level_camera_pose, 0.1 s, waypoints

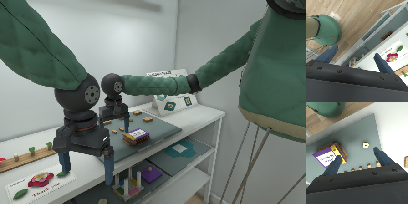R -151 360 668, 0 100 0, -83 0 -56, 97. L -154 306 360, 0 100 1, -96 0 27, 110. Base. Camera 442, 1 31 95, 100 -3 0
R462590417500600500417500444097 L461576340500600501404500527110 B500500500

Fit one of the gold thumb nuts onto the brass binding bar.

R457591413500600500488500401097 L462576340500600500404500527110
